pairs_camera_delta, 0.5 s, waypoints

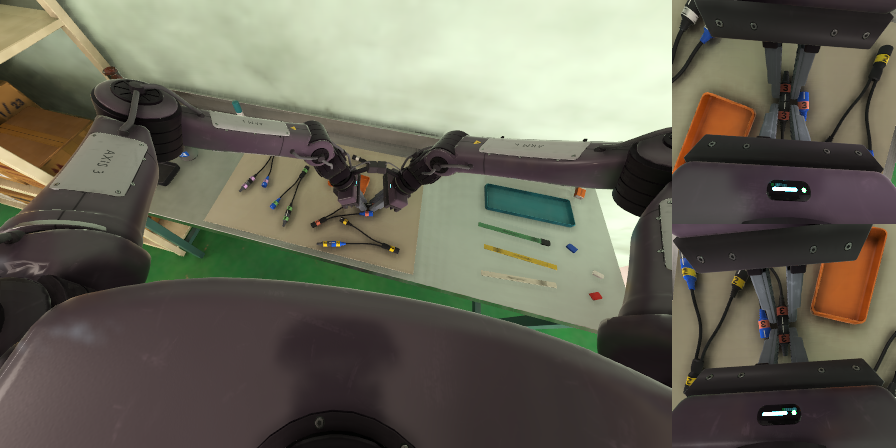R 121 -61 713, -48 37 80, 6 -89 45, 15. L 85 -64 714, 48 43 77, -8 89 -44, 16. Base. Camera 628, 0 -45 -89

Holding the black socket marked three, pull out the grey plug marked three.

R: position x=+20 y=+2 z=+2 rotation rx=-0.3 ry=+1.7 rz=-0.2 grip=-15 | L: position x=-14 y=-1 z=+4 rotation rx=+0.0 ry=-1.8 rz=+0.4 grip=-16 | base forward=+0 left=+0 turn_left=+0.0
